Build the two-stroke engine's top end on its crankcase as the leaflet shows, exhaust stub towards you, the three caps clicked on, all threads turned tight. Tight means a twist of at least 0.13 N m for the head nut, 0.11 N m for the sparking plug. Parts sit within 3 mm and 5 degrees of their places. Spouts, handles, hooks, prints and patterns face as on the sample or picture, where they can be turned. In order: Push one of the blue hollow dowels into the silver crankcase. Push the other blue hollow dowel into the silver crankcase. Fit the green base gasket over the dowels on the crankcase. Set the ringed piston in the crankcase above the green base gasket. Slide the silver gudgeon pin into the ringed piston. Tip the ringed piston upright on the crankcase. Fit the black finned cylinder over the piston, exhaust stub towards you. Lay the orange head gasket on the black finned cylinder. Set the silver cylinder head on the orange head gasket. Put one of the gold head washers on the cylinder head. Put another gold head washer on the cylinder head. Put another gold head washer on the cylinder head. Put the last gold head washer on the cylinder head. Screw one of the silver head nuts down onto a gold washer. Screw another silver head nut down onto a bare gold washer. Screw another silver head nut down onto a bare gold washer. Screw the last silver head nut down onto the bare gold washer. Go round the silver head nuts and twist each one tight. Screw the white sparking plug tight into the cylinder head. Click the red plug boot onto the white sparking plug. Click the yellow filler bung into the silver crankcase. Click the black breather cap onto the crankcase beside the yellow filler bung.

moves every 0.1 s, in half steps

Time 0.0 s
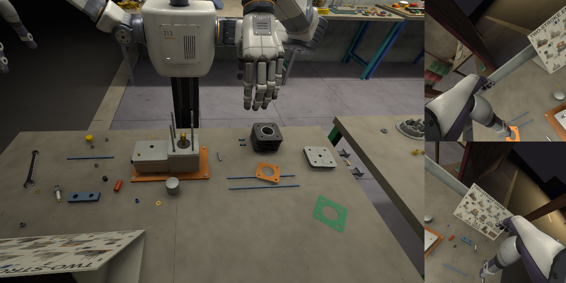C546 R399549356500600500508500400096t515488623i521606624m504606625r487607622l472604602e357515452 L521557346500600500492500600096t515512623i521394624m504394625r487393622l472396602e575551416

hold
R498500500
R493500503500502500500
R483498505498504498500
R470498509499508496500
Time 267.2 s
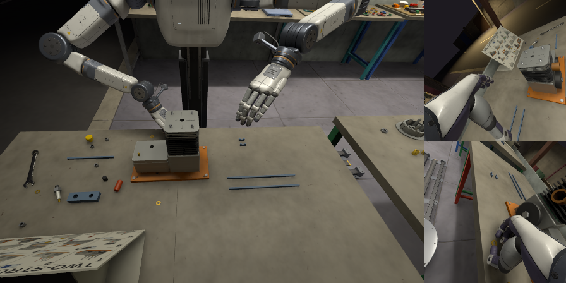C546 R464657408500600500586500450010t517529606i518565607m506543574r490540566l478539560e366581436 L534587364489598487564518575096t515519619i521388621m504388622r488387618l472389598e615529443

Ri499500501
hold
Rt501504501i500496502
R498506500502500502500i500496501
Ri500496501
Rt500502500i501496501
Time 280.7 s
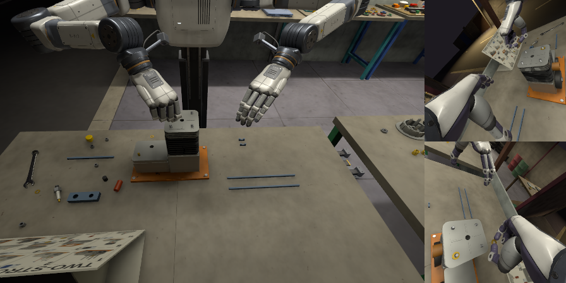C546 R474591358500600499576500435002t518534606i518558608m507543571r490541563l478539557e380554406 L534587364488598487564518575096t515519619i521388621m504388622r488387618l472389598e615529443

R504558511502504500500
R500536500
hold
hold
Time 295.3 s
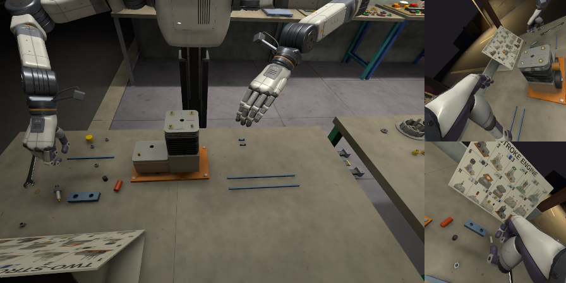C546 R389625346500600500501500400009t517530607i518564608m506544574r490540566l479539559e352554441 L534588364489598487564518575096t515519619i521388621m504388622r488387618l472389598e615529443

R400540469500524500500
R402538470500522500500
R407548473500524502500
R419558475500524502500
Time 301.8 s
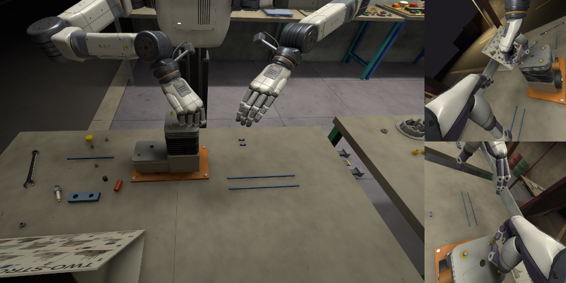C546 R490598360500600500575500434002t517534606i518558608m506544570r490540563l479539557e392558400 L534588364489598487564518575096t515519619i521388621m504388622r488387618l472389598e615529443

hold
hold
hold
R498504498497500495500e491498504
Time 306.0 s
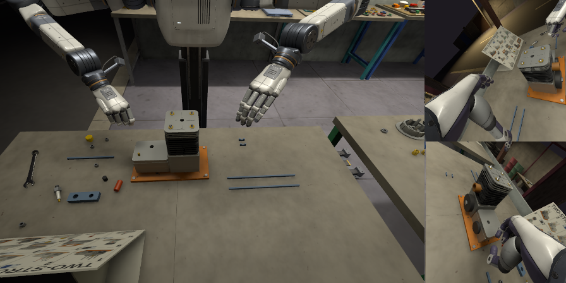C546 R428621384506600496575493434010t517529606i517565608m506543574r490540566l479539559e348549450 L534588364488598487564518575096t515519619i521388621m504388622r488387618l472389598e615529443

R410562534
R410564534
R415562533500498500500
R417560531
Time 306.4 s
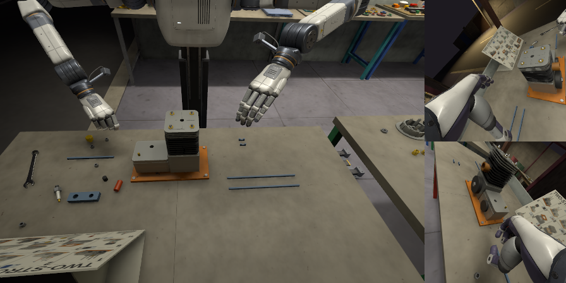C546 R410634391506600496575493435010t517529606i517565608m506543574r490540566l479539559e345544460 L534588364488598487564518575096t515519619i521388621m504388622r488387618l472389598e615529443

R419558532
R432562526
R445570520
R465556512
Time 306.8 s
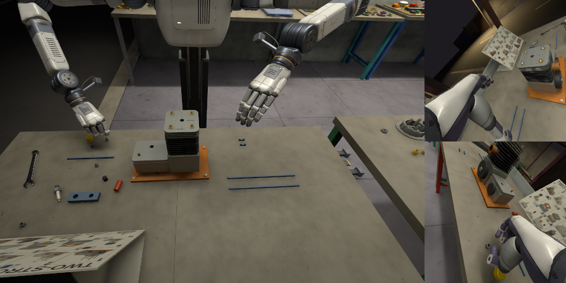C546 R397646396506600496575493435010t517529606i517565608m506543574r490540566l479539559e345543462 L534587364488598487564518575096t515519619i521388621m504388622r488387618l472389598e615529443

R482528507
R498504502
hold
hold
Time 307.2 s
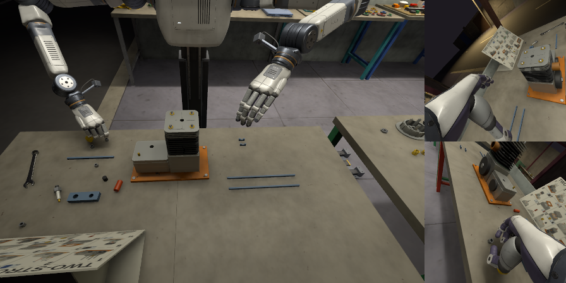C546 R395650397506600496576493435010t517529606i517565608m506543574r490540566l479539559e345545462 L534588364489598487564518575096t515519619i521388621m504388622r488387618l472389598e615529443

hold
R510510492
R519520485500498500500
R516524489
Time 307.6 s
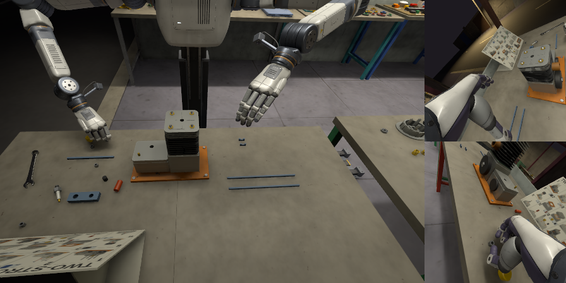C546 R398652395506600496576493436010t517529606i517565608m506543574r490540566l479539559e346547460 L534588364489598487564518575096t515519619i521388621m504388622r488387618l472389598e615529443

R507524495
R502524498
R500520500
R500512500
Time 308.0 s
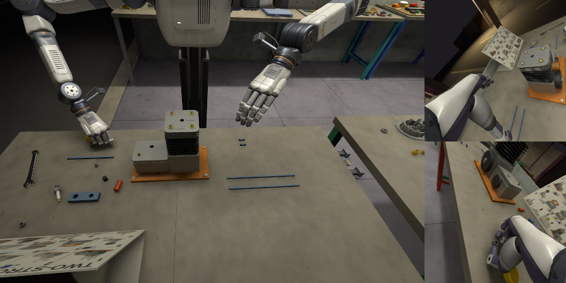C546 R398657395506600496576493436010t517530606i517565608m506543574r490540566l479539559e346551458 L534588364489598487564518575096t515519619i521388621m504388622r488387618l472389598e615529443

hold
hold
Rt500504501i500495500
Ri501495500
Ri501495500
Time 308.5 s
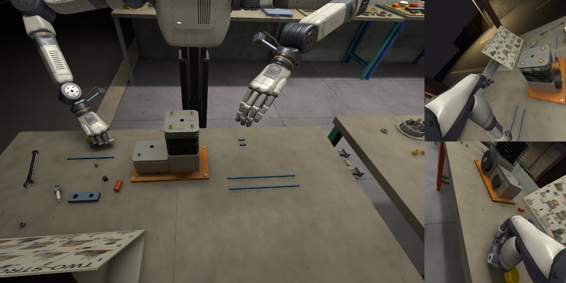C546 R398657395506600496576493436005t517533606i518562608m506543574r490540566l479539559e346551458 L534588364489598487564518575096t515519619i521388621m504388622r488387618l472389598e615529443

Ri501495500
Rt500501500i500495500
hold
Ri500498498
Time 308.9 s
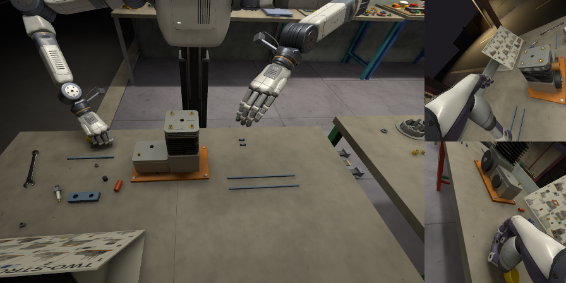C546 R398657395506600496576493436002t517533606i518558608m506543574r490540566l479539559e346551458 L534588364489598487564518575096t515519619i521388621m504388622r488387618l472389598e615529443

Rt501503498i501496497m500500497r500500497l500500498
Rt501505497i501494496l501500497
Ri501495497m500500497r500500497
Rt500506498i501493497m500500497r500500497l501501498
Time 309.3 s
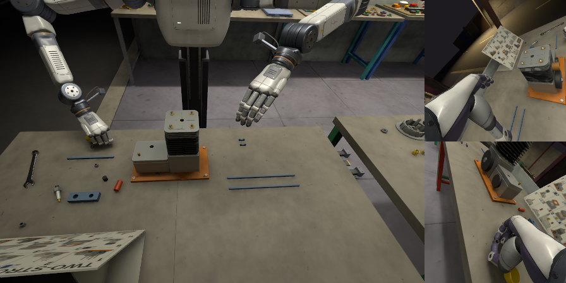C546 R398657395506600496576493436001t518534606i518557608m506544571r490540563l479539557e347551458 L534588364489598487564518575096t515519619i521388621m504388622r488387618l472389598e615529443

Rm500500497r500500497l501500498
Rm500500497r500500497l500500498
R498498500t501506497m500500497r500500497l500500498
R498482500500498500500
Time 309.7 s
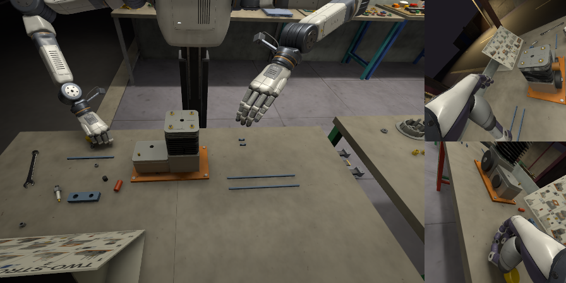C546 R398657395506600496576493436001t517534606i518557608m506544567r490540560l479540554e346551458 L534588364489598487564518575096t515519619i521388621m504388622r488387618l472389598e615529443

R500458498500496500500m500500497r500501498l500501498
R502428498500492502500
R502406500500486502500
R504394501500482502500m500501498r499501499l500501499
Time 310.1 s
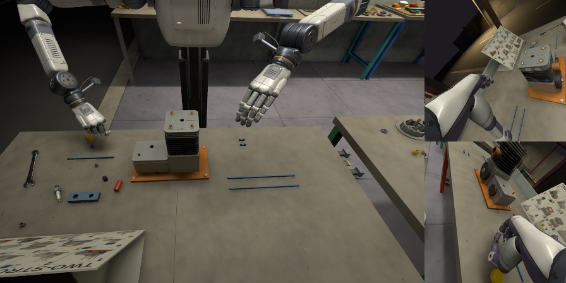C546 R398646394505600496579493439001t518534606i518557608m506544564r491541558l479541552e345543462 L534588364489598487564518575096t515519619i521388621m504388622r488387618l472389598e615529443

R513394498502482500500
R534402492502482500500
R555416488502480500500r500501499l500500499
R578434484502480502500
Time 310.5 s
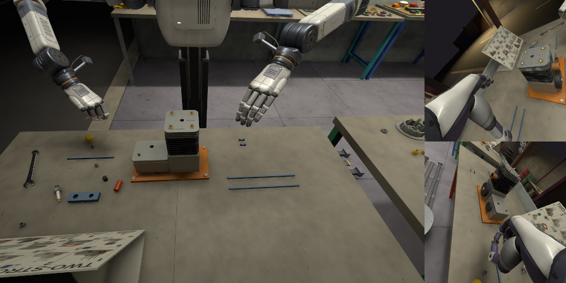C546 R403624394504600496587494450002t518534606i518557608m506545562r490542557l478542552e344537466 L534588364489598487564518575096t515519619i521388621m504388622r488387618l472389598e615529443

R593450481502480502500
R597460479500482500500
R598460477500484500500e515534430
R599462480500484500500
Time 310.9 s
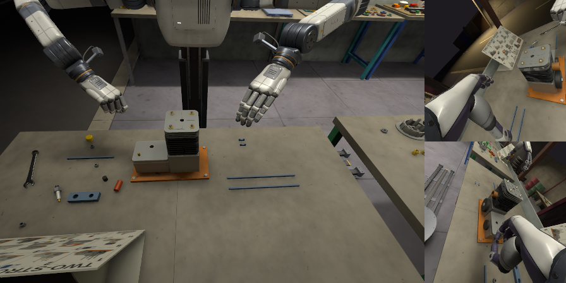C546 R425613389504600498593496464002t518534606i518557608m506545562r490542556l478542551e346545455 L534588364489598487564517575096t515519619i521388621m504388622r488387618l472389598e615529443

R599460480500482502500
R601462482502482500500
R599460480500482500500
R599462480500482500500
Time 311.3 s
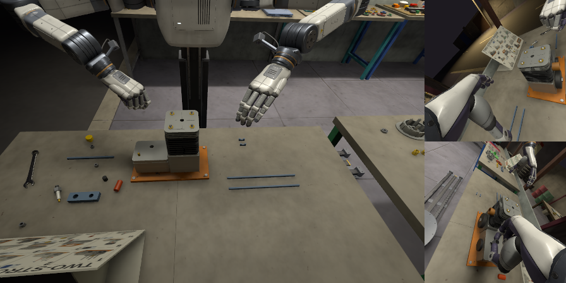C546 R443605386503600499597497475002t518534606i518557608m506545562r490542556l478542551e354551436 L534588364489598487564517575096t515519619i521388621m504388622r488387618l472389598e615529443

R601460480500482502500
R601460480500484502500e568504407
R599462480500484502500
R597462479500482500500
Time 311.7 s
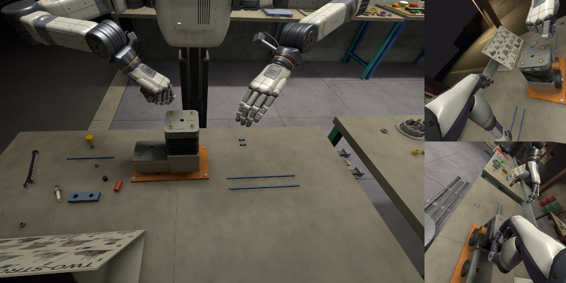C546 R467596381501600499599499489002t518534606i518557608m506545562r490542556l478542551e368553416 L534588364489598487564517575096t515519619i521388621m504388622r488387618l472389598e615529443

R599462480500482500500
R597472481500482502500
R588488484500482502500
R555526490500484500500e554510469
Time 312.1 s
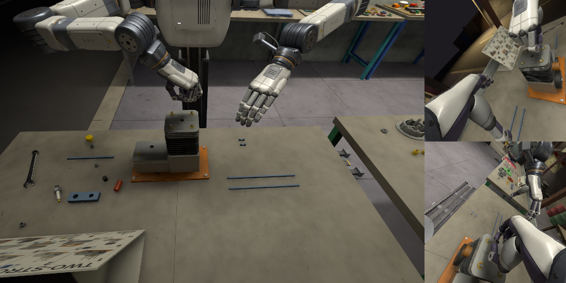C546 R487590377500600499600500502002t518534606i518557608m506545562r490542556l478542551e387553402 L534588364489598487564517575096t515519619i521388621m504388622r488387618l472389598e615529443

R521556496500488500500
R498546500
hold
R498502500
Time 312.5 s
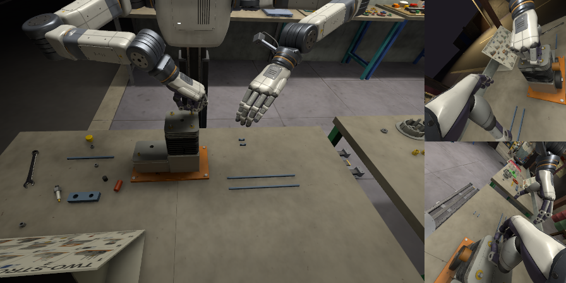C546 R489598376500600500600500508002t518534606i518557608m506545562r490542556l478542551e390556401 L533588364489598487564517575096t515519619i521388621m504388622r488387618l472389598e615529443

R502500500500500500500
hold
R500504500501500494500
R498506502502500488500
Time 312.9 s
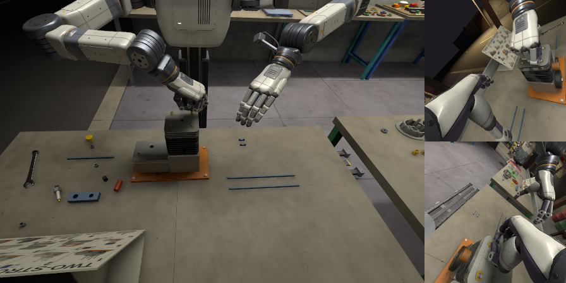C546 R490599376502600500600498508002t518534606i518557608m506545562r490542556l478542551e389557401 L534588364488598487564518575096t515519619i521388621m504388622r488387618l472389598e615529443

R498508502502500488500
R500508502
R500510500
R500510500
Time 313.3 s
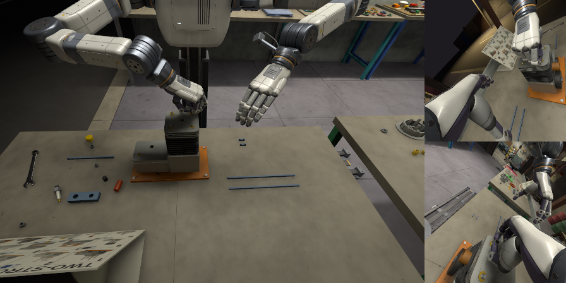C546 R490600377507600501599493508002t518534606i518557608m506545562r490542556l478542551e388559403 L534588364489598487564518575096t515519619i521388621m504388622r488387618l472389598e615529443

hold
hold
R500502500504528501500
R500502500506558501500
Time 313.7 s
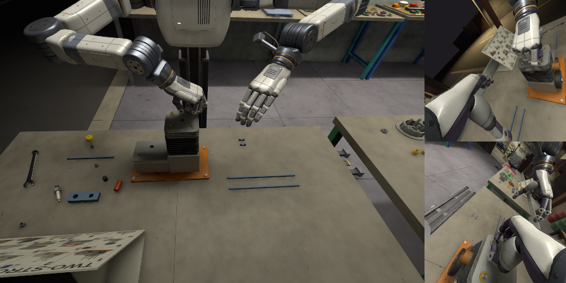C546 R490601377507600501600493500002t518534606i518557608m506545562r490542556l478542551e387559403 L534588364489598487564518575096t515519619i521388621m504388622r488387618l472389598e615529443

R500502500504572501500
R500502500504572501500
R500502500506572501500
R500502500506568501500
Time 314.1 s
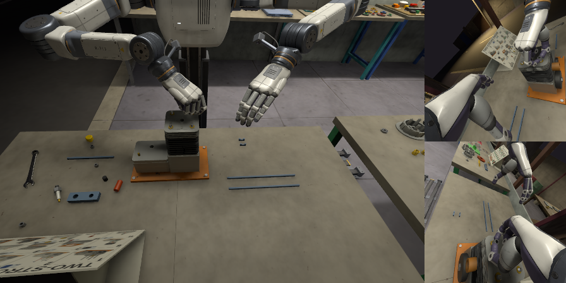C546 R489601376507600502587495451002t517534606i518557608m506545562r490542556l478542551e384559405 L534588364489598487564518575096t515519619i521388621m504388622r488387618l472389598e615529443

R500502500502544500500
hold
hold
hold
Rt500503498i501496498
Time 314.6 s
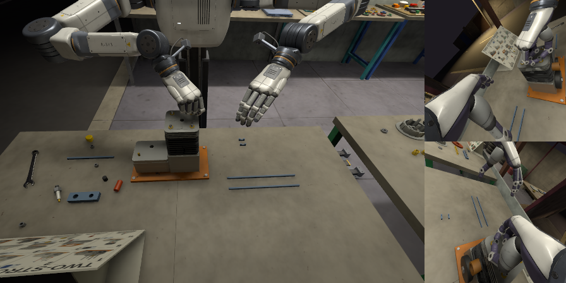C546 R489601376507600501576495435002t517534606i518557608m506545562r490542556l478542551e385560405 L534588364489598487564518575096t515519619i521388621m504388622r488387618l472389598e615529443

Rt499500500i500499500
Rt500498500i500502500
Rt500495500i499504500
Rt500495501i499504500
Rt500498500i499505500m500500501r500500501l500500501
Ri500503500m500499506r500500503l500499504
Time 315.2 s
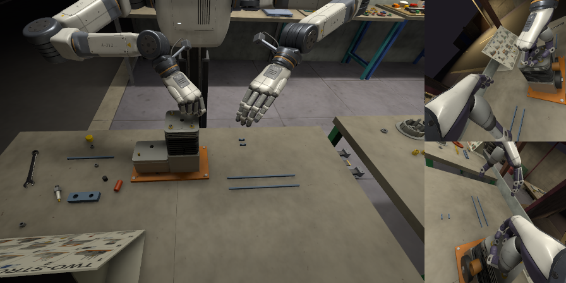C546 R489601376507600501576496435009t517529606i518562608m506545563r490542556l478542551e385560405 L534588364489598487564518575096t515519619i521388621m504388622r488387618l472389598e615529443

Rt500501500m500498507r500499503l500499503
R495500495499500504500m500499507r500498507l501498505
R485502483498500512500m500500506r500499505l501500503
R490502478498500512500l500501503
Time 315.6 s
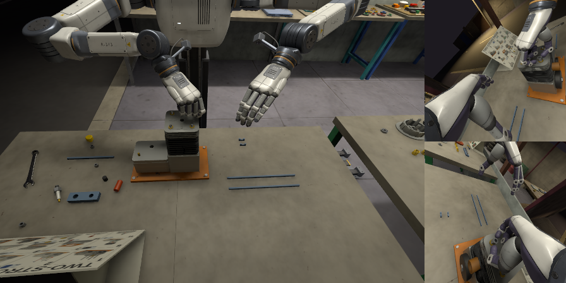C546 R488601375503600500576498435008t517530606i518564608m506543572r490540563l478540556e385559404 L534588364489598487564518575096t515519619i521388621m504388622r488387618l472389598e615529443

R511502484r500500502l500500502
R527500499500500502500r500500502
R528500515e525496486
R520498526r500500501l501500501
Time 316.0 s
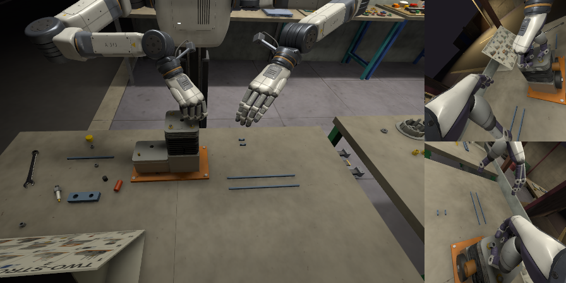C546 R490601374500600500576500435009t513529607i518564608m506543574r490541565l478540558e389559402 L533588364489598487564517575096t515519619i521388621m504388622r488387618l472389598e615529443

R511500537t505501499
R500500535t507502499l500499501
R484500519t505502499
R471500501t501501500m500500501
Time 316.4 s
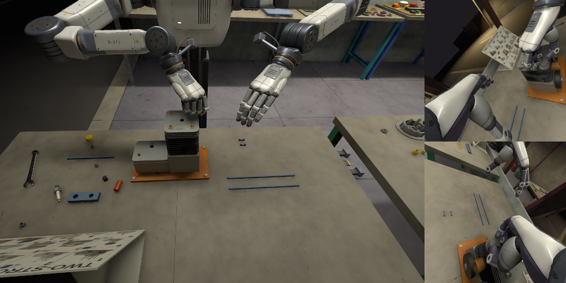C546 R490601380500600500576500435008t519530606i518564608m506543574r490540566l478539560e388559403 L534588364488598487564518575096t515519619i521388621m504388622r488387618l472389598e615529443

R468500484t499500500
R480500474l501500500
R492502468
R509500473i500497498
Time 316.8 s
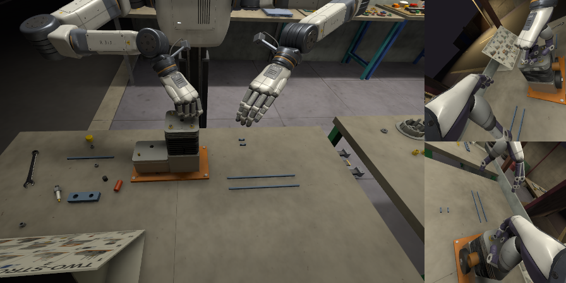C546 R486601375500600500576500435008t518531606i518564608m506543574r490540566l479539560e385558404 L534588364489598487564518575096t515519619i521388621m504388622r488387618l472389598e615529443

R525500484i500499499
R531500500
R530500514
R522498526
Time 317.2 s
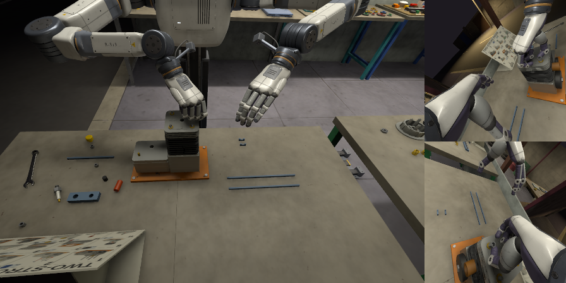C546 R490601374500600500576500435009t514529607i518564607m506543574r490540566l479539560e389559402 L533588364489598487564517575096t515519619i521388621m504388622r488387618l472389598e615529443

R511500537
R502500535t507502499
R484500521
R471500503t501500500
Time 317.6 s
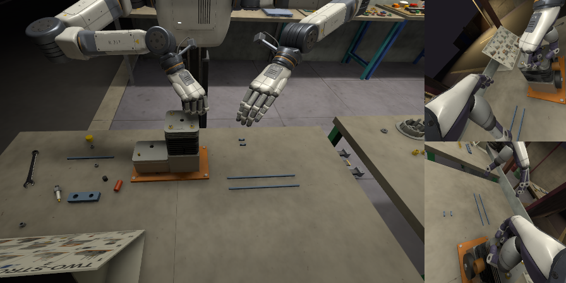C546 R490601380500600500576500435008t519531606i518564607m506543574r490540566l479539560e388559403 L534588364488598487564518575096t515519619i521388621m504388622r488387618l472389598e615529443

R466500484t499500500
R478500474e489488504
R492502466e496488497
R511502474i500497499
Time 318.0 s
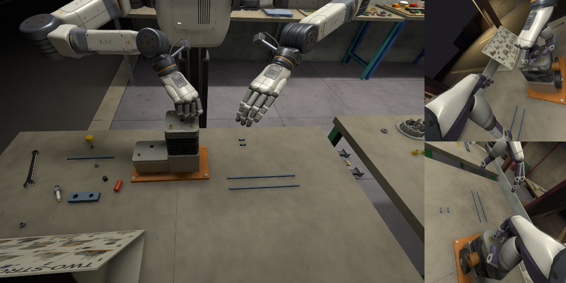C546 R486601375500600500576500435008t518531606i518564608m506543574r490540566l479539560e385558404 L534588364489598487564518575096t515519619i521388621m504388622r488387618l472389598e615529443

R525500484i500499500
R531498500
R528498513
R520500526
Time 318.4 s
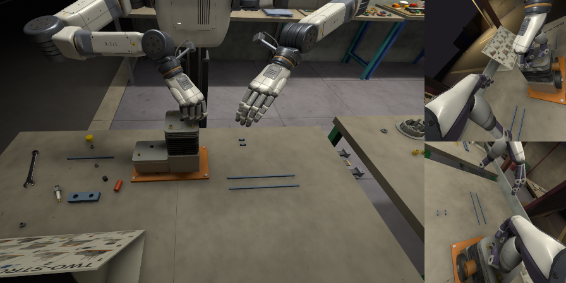C546 R490601373500600500576500435009t515529607i518564608m506543574r490540566l479539560e389558402 L534588364489598487564517575096t515519619i521388621m504388622r488387618l472389598e615529443

R511500537
R502498535t507502499
R484498519
R471502501t501500500
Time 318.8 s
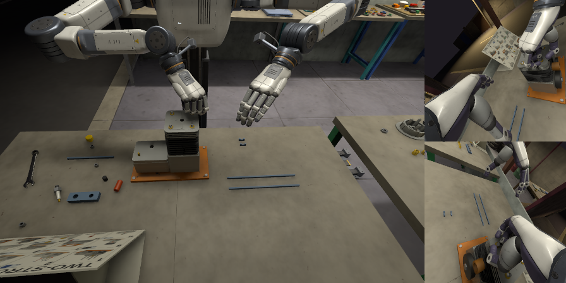C546 R490601380500600500576500435008t519531606i518564608m506543574r490540566l479539560e388559403 L534588365488598487564518575096t515519619i521388621m504388622r488387618l472389598e615529443

R468502484t499500500
R478500474
R492502468
R511500476
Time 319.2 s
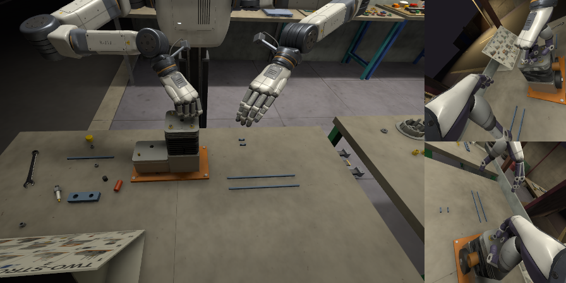C546 R486601375500600500576500435008t518531606i518564608m506543574r490540566l479539560e385558404 L534588364489598487564518575096t515519619i521388621m504388622r488387618l472389598e615529443

R525500484
R531500498
R528500513
R519498528
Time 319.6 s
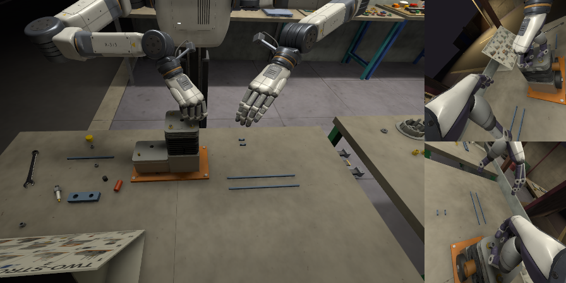C546 R490601373500600500576500435008t514530607i518564608m506543574r490540566l479539560e389559402 L533588364489598487564517575096t515519619i521388621m504388622r488387618l472389598e615529443

R511500539
R501500537t507501499e491496504
R486500522t505501499
R471500501t501500500
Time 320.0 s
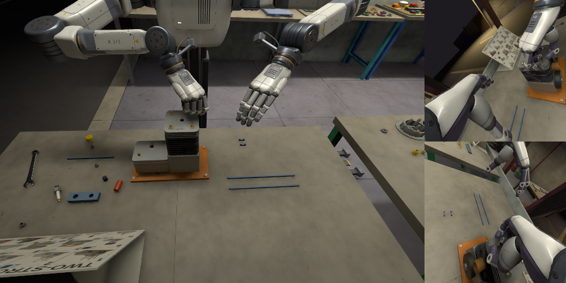C546 R490601380500600500576500435008t519531606i518564608m506543574r490540566l479539560e388558403 L534587365488598487564518575096t515519619i521388621m504388622r488387618l472389598e615529443

R468500484t499500500
R480500474
R492502466
R509500473i500497499
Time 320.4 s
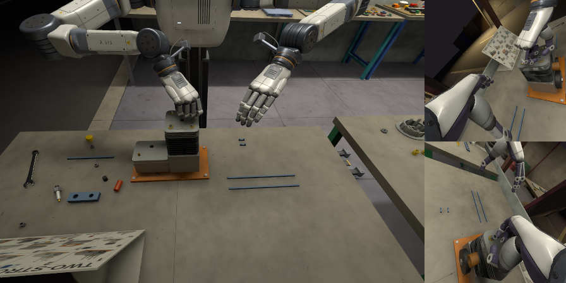C546 R486602375500600500576500435008t518531606i518564608m506543574r490540566l479539560e385558404 L534588364489598487564518575096t515519619i521388621m504388622r488387618l472389598e615529443

R525498484i500499500
R531500500
R528500513
R519500528
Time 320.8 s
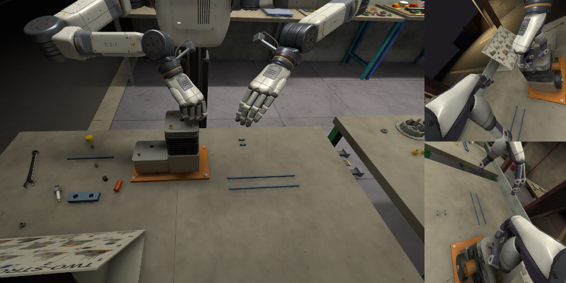C546 R490601373500600500576500435009t514530607i518563608m506543574r490540566l479539560e389558402 L533588364489598487564517575096t515519619i521388621m504388622r488387618l472389598e615529443

R511500537
R501500537t507501499
R486500522t505501499
R471502503t501500500
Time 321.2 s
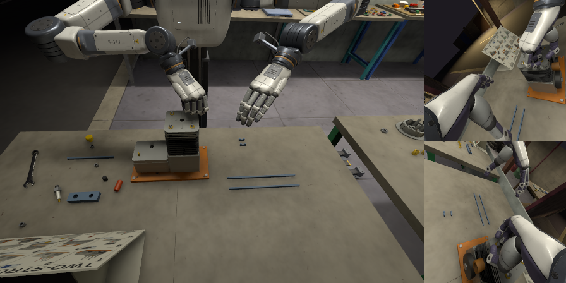C546 R490601380500600500576500435008t519530606i518563608m506543574r490540566l479539560e388559403 L534588365488598487564518575096t515519619i521388621m504388622r488387618l472389598e615529443

R468500484t499500500
R478500474
R490502466t499500500i500497499
R509500473
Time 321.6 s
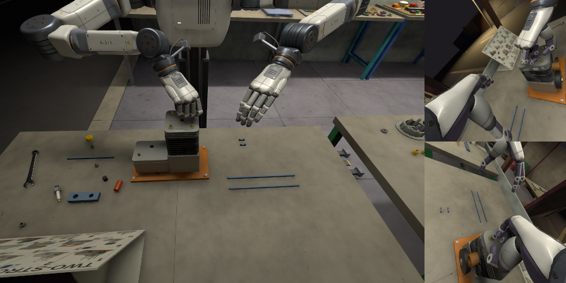C546 R486602375500600500576500435008t518530606i518564608m506543574r490540566l479539560e385558404 L534588364489598487564518575096t515519619i521388621m504388622r488387618l472389598e615529443

R525498484e528494483
R531500500
R530500514
R522500526
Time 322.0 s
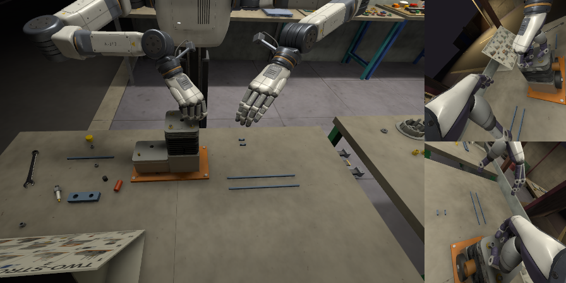C546 R490601373500600500576500435010t513528607i518564608m506543574r490540566l479539560e389558402 L533588364489598487564517575096t515519619i521388621m504388622r488387618l472389598e615529443

R511502537t506502499
R500500535t507503499
R484500521t504503499
R471500503t500501500
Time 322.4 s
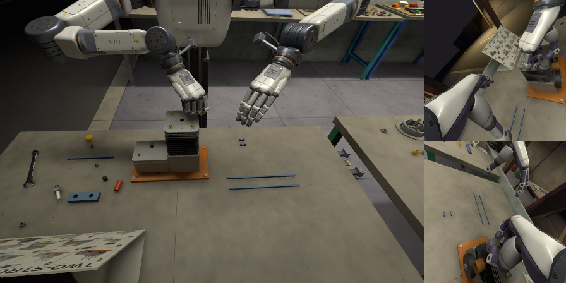C546 R491601379500600500576500435008t518530606i518564608m506543574r490540566l479539560e388559403 L534588364488598487564518575096t515519619i521388621m504388622r488387618l472389598e615529443

R466500484t499500500
R479500472
R489502463t499499500
R501502474
